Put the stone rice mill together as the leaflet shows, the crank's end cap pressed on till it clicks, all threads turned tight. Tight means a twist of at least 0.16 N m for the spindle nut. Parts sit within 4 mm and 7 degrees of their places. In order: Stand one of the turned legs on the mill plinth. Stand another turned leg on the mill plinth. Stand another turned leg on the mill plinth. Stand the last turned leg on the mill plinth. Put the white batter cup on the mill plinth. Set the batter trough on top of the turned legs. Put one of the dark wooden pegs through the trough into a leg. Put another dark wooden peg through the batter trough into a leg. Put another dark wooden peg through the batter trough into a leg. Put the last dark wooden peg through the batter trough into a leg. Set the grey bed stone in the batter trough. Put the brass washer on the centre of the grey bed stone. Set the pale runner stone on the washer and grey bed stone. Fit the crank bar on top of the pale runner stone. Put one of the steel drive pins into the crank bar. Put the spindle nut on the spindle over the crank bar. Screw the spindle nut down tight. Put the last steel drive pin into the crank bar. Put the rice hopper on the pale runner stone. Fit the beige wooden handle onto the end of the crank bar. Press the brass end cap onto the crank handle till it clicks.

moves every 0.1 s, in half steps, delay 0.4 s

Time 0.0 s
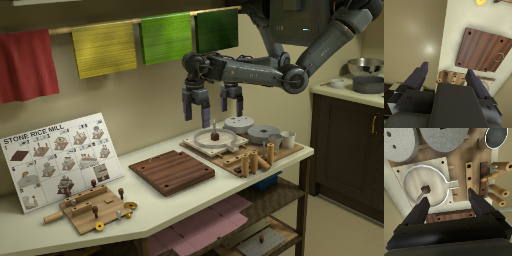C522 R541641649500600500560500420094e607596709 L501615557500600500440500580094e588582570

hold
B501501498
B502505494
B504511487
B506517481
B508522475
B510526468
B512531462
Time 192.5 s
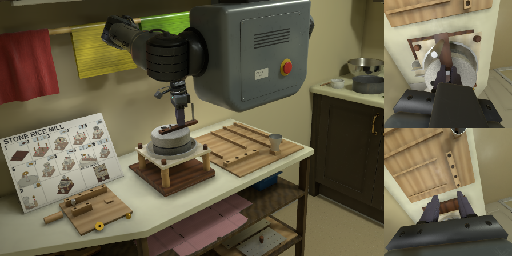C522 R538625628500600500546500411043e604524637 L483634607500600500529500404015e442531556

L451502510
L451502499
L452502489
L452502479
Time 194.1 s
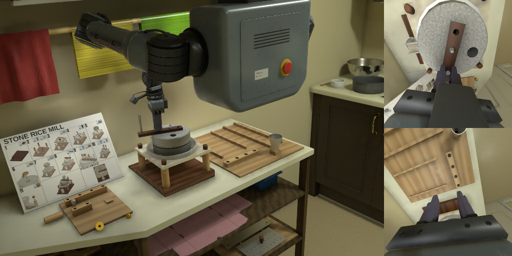C522 R538625628500600500546500411043e604524637 L461634594499600500529501404015e425526541

hold
hold
hold
L503504497500500500517
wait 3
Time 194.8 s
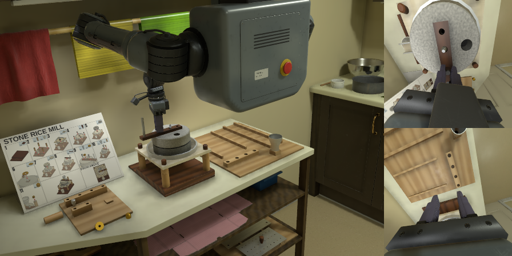C522 R538625628500600500546500411043e604524637 L462634591499600500529500404015e424526540

hold
hold
hold
hold
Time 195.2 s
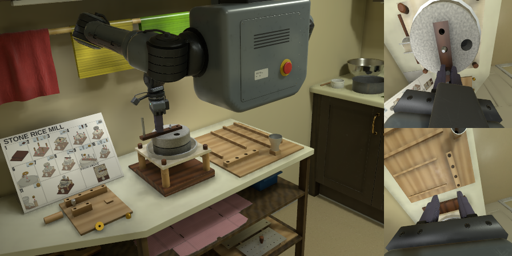C522 R538625628500600500546500411043e604524637 L462634591499600500529501404022e424526540

L500474498
L500452492500500500516
L500456465
L503478434
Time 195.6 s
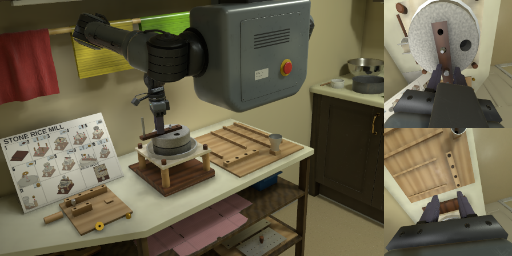C522 R538625628500600500546500411043e604524637 L463634591499600500529500404032e424527541

L502504411e467494454
L498526404e464506453
L493538401e464520451
L487544402500504500500e466526451
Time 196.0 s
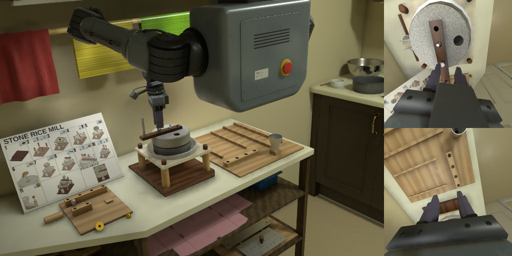C522 R538625628500600500546500411043e604524637 L463626585499600500529501404043e422522537

L478550409509520510500e469534454
L471552414519536520500e464560445
L468554419525546527500e460590425
L464550426523548529500e465602404
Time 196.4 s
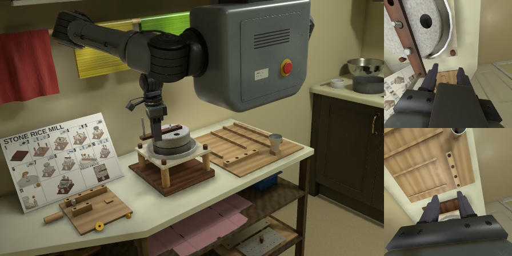C522 R538625628500600500546500411043e604524637 L462632564499600500528501404048e414523526

L471536445516538525500e475578411
L478522466510524518500e488546433
L482516477508516515500e492536440
L484516477507514513500e494528432
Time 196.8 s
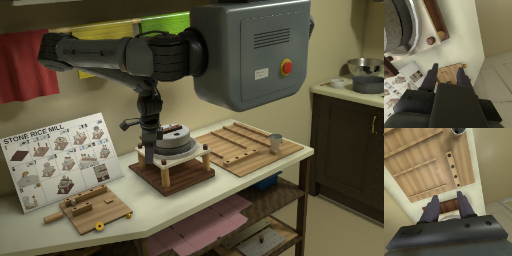C522 R538625628500600500546500411043e604524637 L455644545486598517499517401048e406537512

L487518478507516513500e493518417
L485518479507516513500e499510400
L491516481507514511500e503504401
L492512483506512509500e508498414
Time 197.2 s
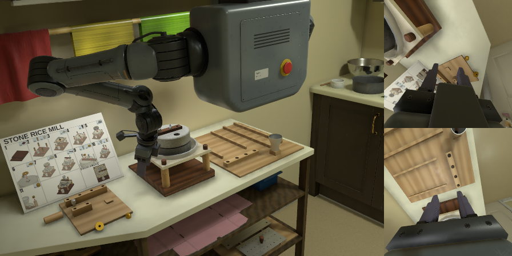C522 R538625628500600500546500411043e604524637 L451649537477593528478523405048e402550495

L488506491504510509500e508502430
L488506495506510509500e512514446
L486508491507510511500e514526456
L478508487505510511500e513528470
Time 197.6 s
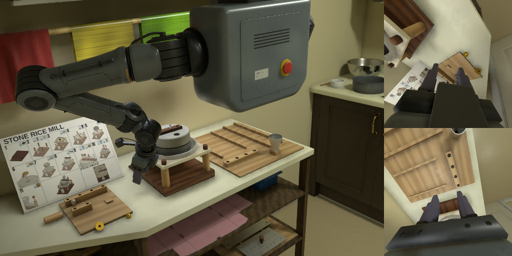C522 R538625628500600500546500411043e604524637 L448653532472590535465524409048e402553476

L478508487505510511500e510524481
L481508490505510511500e508524490
L485510487505510511500e508526498
L479516482506514517500e507530494
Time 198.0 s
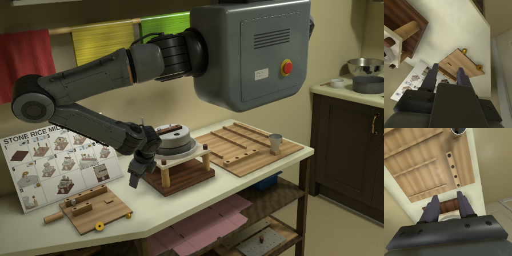C522 R538625628500600500546500411043e604524637 L445655529468587539457523413048e405556463

L459530465509526531500e519540477
L440542446511534545500e526544463
L430546440510534551500e530542460
L429548445507530546500e529534464
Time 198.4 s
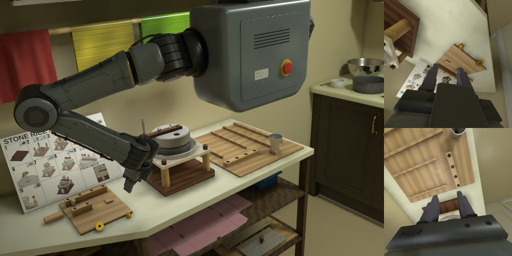C522 R538625628500600500546500411043e604524637 L442657526465582544448522417048e407561460

L432556448503518528500e523520468
L438560453503506512500e518512471
L455554467e514514482
L477544481e511516493
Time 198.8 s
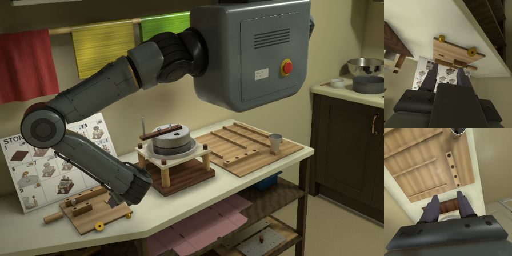C522 R538625628500600500546500411043e604524637 L428666515453566559425506434048e412569453

L490524492
hold
hold
hold
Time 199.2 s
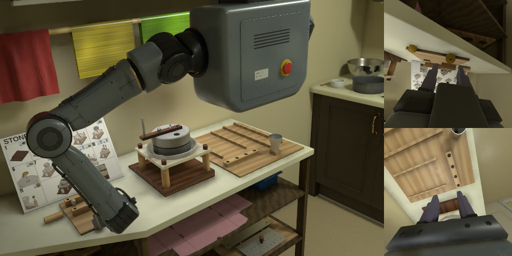C522 R538625628500600500546500411043e604524637 L417678506451560563421500438048e416573447

hold
hold
hold
L492510510499504496500
L484520520501508494500
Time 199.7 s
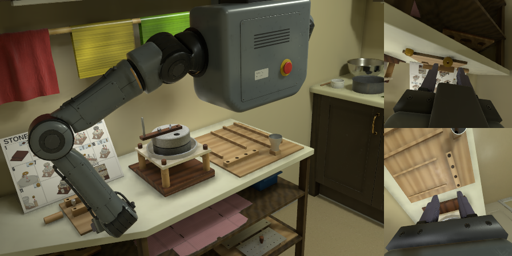C522 R538625628500600500546500411043e604524637 L416680505450560563422500438048e417575447

L479524525501506496500
L484524526
L489520521
L491514514
L493506506
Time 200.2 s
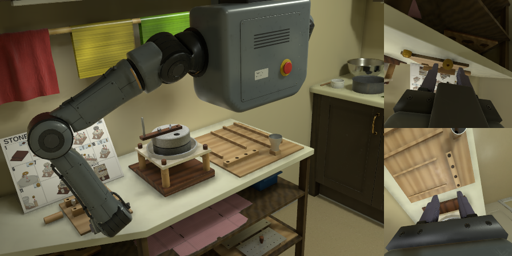C522 R538625628500600500546500411043e604524637 L413683508454561564420502441048e416574448

L499502502
hold
L500500500500500500460
L500500500500500500460
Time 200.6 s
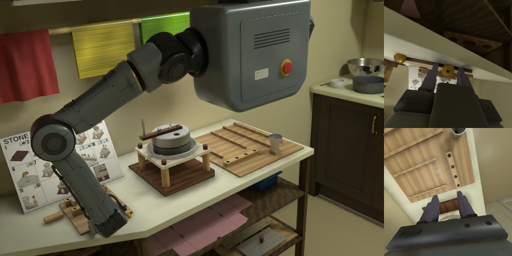C522 R538625628500600500546500411043e604524637 L411687512455561565419503441048e416577451

L500500500500500500460
hold
L502500500500500500468
hold
L500500500
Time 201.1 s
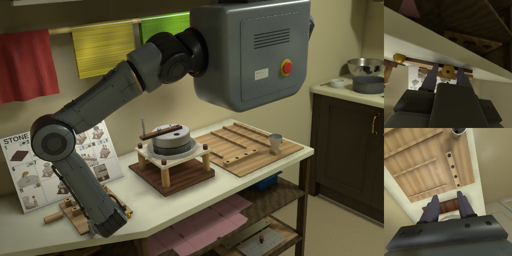C522 R538625628500600500546500411043e604524637 L411687512455562565419503441039e416577451

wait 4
L505476503
L516452508501496496500
L535442518503484479500
L556440530507470461500
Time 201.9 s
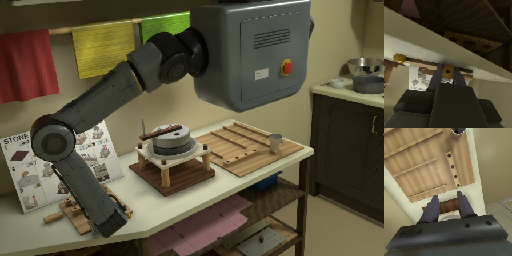C522 R538625628500600500546500411043e604524637 L411687512455562565419503441028e416577451

L567444540509460453500
L570448545510454448500
L571452549508452449500
L570454551507450451500
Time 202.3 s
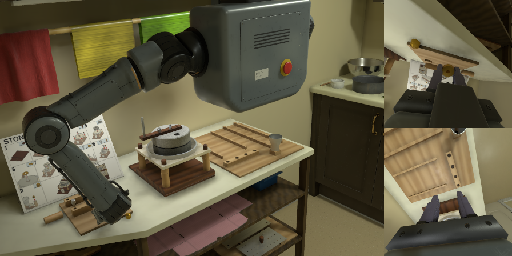C522 R538625628500600500546500411043e604524637 L417677515456566562426513434028e415570447

L568458554506450455500e488504526
L562460553504452458500e489506531
L545468541503462469500e494504518
L529480526499474480500e496504511
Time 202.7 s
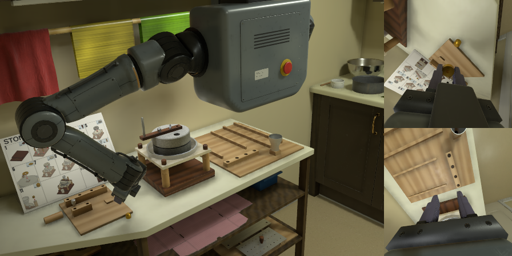C522 R538625628500600500546500411043e604524637 L433666525464577552464540416028e414565446

L523486519499480486500e493504514
L521486520501482485500
L521488520501482485500
L521488518499482486500
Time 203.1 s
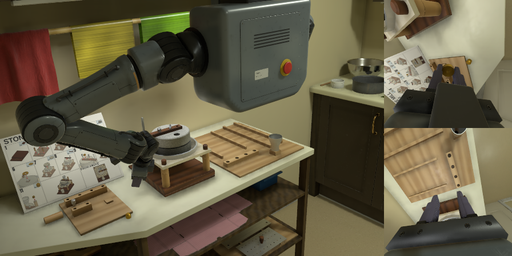C522 R538625628500600500546500411043e604524637 L444658535470585543505547412028e412566451

L521488518499482486500e492530562
L516488517499480488500e495536575
L513488520498480490500e500546580
L515488519497480488500e507542581
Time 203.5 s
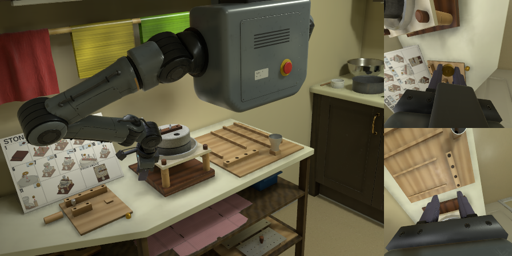C522 R538625628500600500546500411043e604524637 L449654540473588540522546414028e410568455

L515488521497480488500e503526583
L518488523497480488500e491490601
L520486524497478486500e481446618
L520482530496472484500e482424625
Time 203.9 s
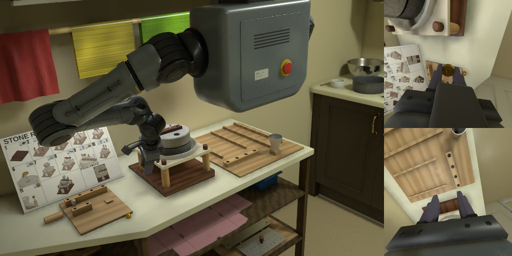C522 R538625628500600500546500411043e604524637 L453651545476590537538543418028e410576470

L520478534494466483500e494428614
L523474538494464483500e504442594
L530468548495456479500e515440589
L536460563492444475500e520428594
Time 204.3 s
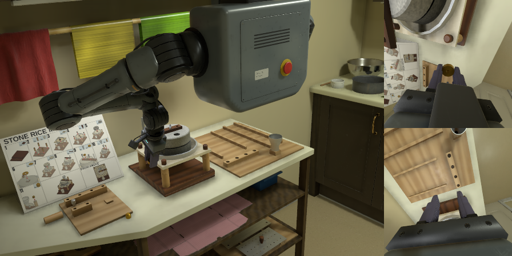C522 R538625628500600500546500411043e604524637 L457647550479592532555538426028e408573491

L536452576490436474500e528412592
L535452580490434474500e535406580
Re500502500 L530454581489434478500e539412569
L526456582487436480500e543420560
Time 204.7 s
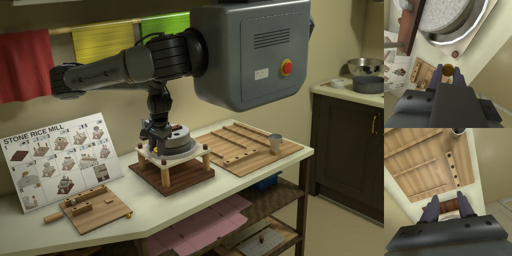C522 R538625628500600500546500411043e604524637 L463641560485596523581526447028e408559513

L522460585488442482500e550432556
L519466588489454488500e554442553
L512484575492472494500e547466544
L507504554
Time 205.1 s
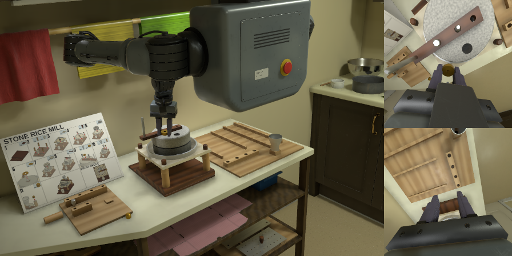C522 R538625628500600500546500411043e604524637 L470630578494599509599507492028e416539532

L503510530
hold
hold
L500500500
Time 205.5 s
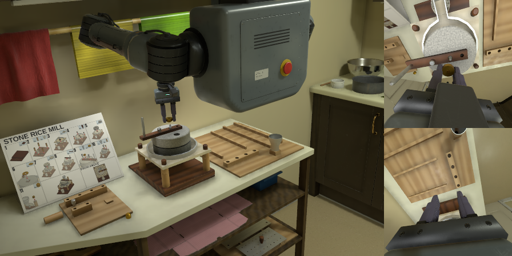C522 R539625628500600500546500411043e604524637 L473625596500600500598500521028e427527544

hold
L500500500
hold
hold
L498508499
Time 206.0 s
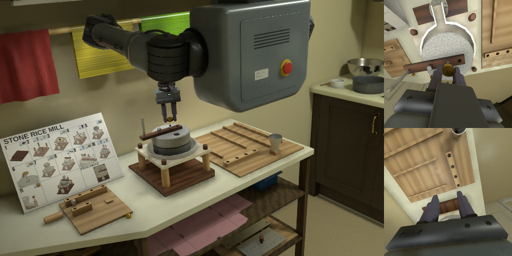C522 R538625628500600500546500411043e604524637 L473626598500600501598500521028e430528546

L496516499
L498518500
L500516500
L500514500
L500514500
L500508500
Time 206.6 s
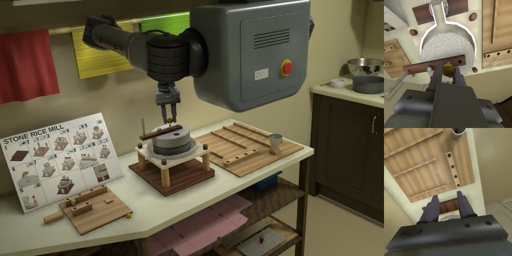C522 R538625628500600500546500411043e604524637 L473628598500600500598500521028e429529546

hold
hold
L498502499500546500500
L496502499502594500500e506472501
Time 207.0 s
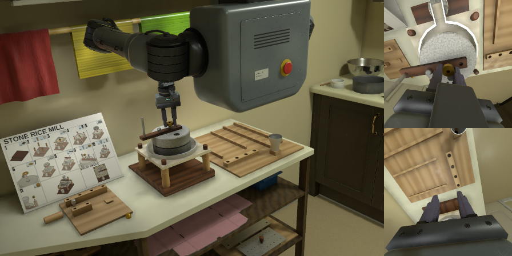C522 R538625628500600500546500411043e604524637 L473631598500600501598500521028e430532547

L496502499502610500500
L496502501500612500500
L496502501500612500500e516470507
L496502501500612500500
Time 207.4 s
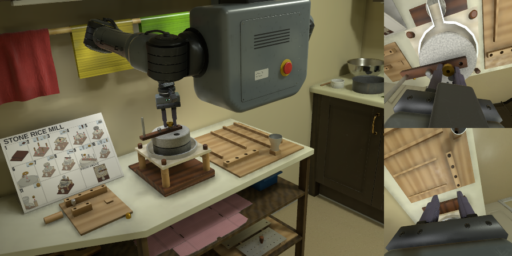C522 R538625628500600500546500411043e604524637 L473631598500600501600500507028e430531547

L499502502500612502500
L499502502500610502500e523470509
L499502502500610500500
L500502502500610500500
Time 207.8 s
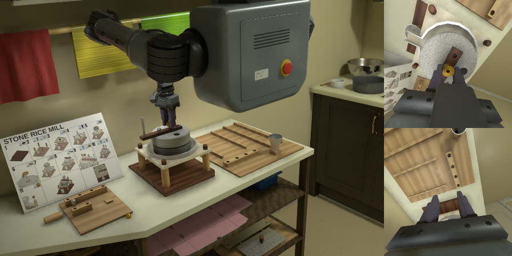C522 R538625628500600500546500411043e604524637 L472632598501600501571500429028e432524547

L500502502502610500500e516486507
L500502502502612500500e505500503
L502502501500612500500e500506502
L502502500502610500500e502500501
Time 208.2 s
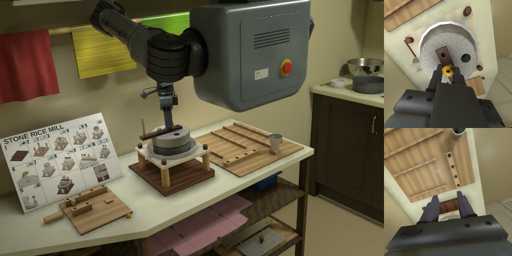C522 R538625628500600500546500411043e604524637 L472632599501600500493500400028e437518549

L502502500502610500500e500504502
L502502500500612500500
L501502498500612500500e505498503
L501502498500610500500e496506499
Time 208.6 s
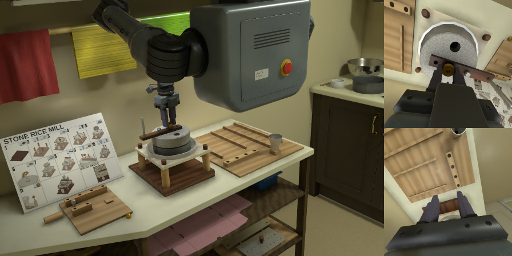C522 R539625628500600500546500411043e604524637 L472632600501600499420500440028e439516550

L501502498500610500500e500500500
L501502496500610500500e500500500
L501502496500610500500e498500499
L501502496500610500500e498500499
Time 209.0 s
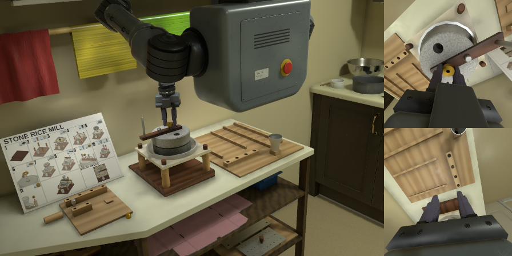C522 R539625628500600500546500411043e604524637 L473632600500600499402500521028e441515551

L499502496500612500500e495500497
L499502494500612500500
L499502494500610500500
L497502497500602500500
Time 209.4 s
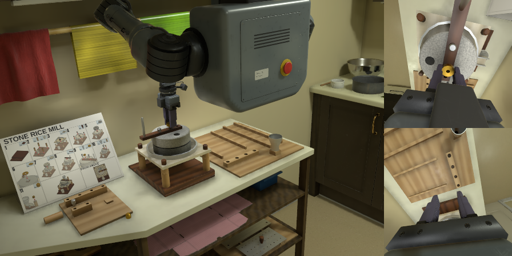C522 R538625628500600500546500411043e604524637 L473632599499600499451500587028e441515551

L497502497500564500500
L498502499500522500500
hold
hold
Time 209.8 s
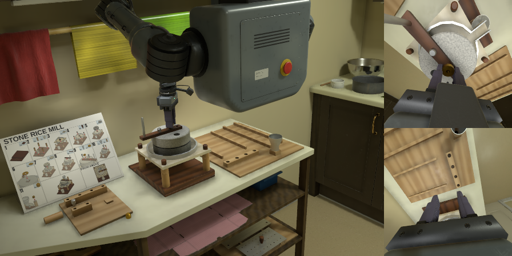C522 R538625628500600500546500411043e604524637 L474632599499600500534500594028e442513551

L500502498500498500510
L500502498500498500509
hold
hold
L500500502
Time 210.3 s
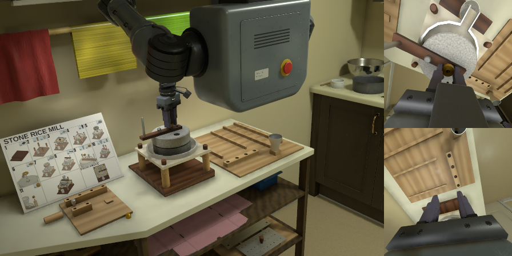C522 R539625628500600500546500411043e604524637 L473632598499600501560500580028e444510551

hold
L499500502500474500500
L497500503500430500500
L495500503500400500500
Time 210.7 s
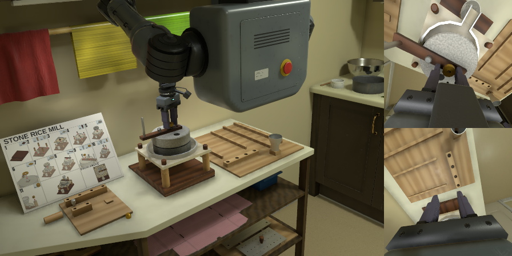C522 R538625628500600500546500411043e604524637 L473632598499600500559500581038e444511551

L497500503500390500500
L500500500500390500500
L500500500500390500500
L500500500500390500500
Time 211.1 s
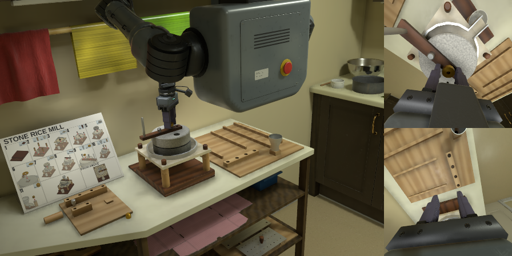C522 R538625628500600500546500411043e604524637 L473632599499600500527500596037e442513551

L500500500500390500500
L500500500500390500500
L500500500500390500500
L500502500498390500500e489526496
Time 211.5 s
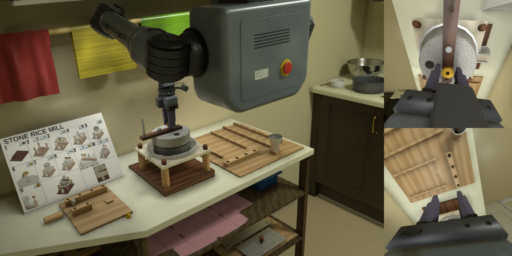C522 R538625628500600500546500411043e604524637 L472632599500600500445500584037e436520549

L500502500498390500500
L500500500500390500500
L500500500500390500500
L500500500500390500500e498506499
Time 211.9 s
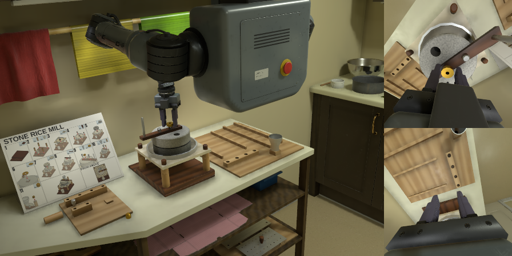C522 R538625628500600500546500411043e604524637 L473632599500600499401500514037e432528548

L500500500500390500500
L500500500500390500500e500494498
L502502500498390500500
L500498502498390500500e500500500
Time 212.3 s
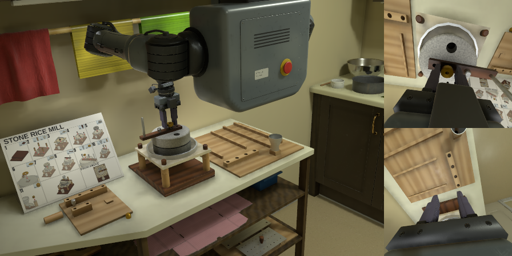C522 R538625628500600500546500411043e604524637 L473632599501600499425500434037e429534547

L500500500500390500500e498498499
L500500498500390500500e500496500
L502500500500390500500e500498500
L500502500500388500500e500500500
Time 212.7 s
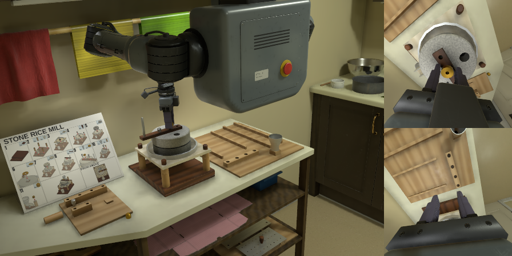C522 R539625628500600500546500411043e604525637 L473632599501600500500500400037e429535546

L500500500500388500500e498502499
L500498500500390500500e500504500
L500500500498390500500e500500502
L500500500500416500463
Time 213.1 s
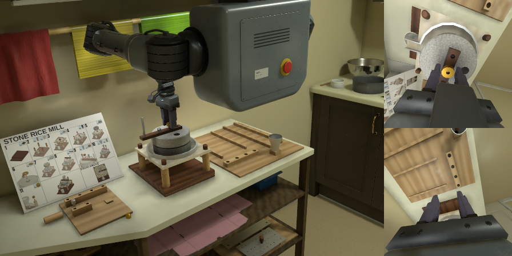C522 R538625628500600500546500411043e604524637 L473632599501600501575500434037e429534546

L500502500500460500500
hold
hold
hold
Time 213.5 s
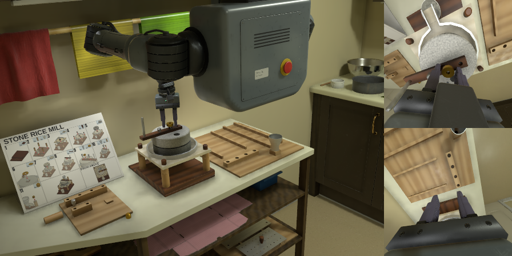C522 R538625628500600500546500411043e604524637 L473632599500600501599500511037e429534546

hold
hold
hold
L498498500500526500500e502486501
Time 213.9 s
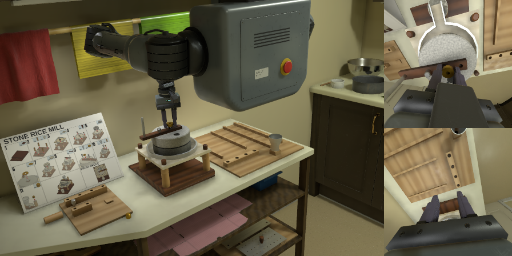C522 R539625628500600500546500411043e604524637 L473632599500600501598500521029e429535546

L498498500500568500500
L498498500500596500500
L500498500500606500500e509472504
L500500500500608500500
L500500500500608500500e514468505
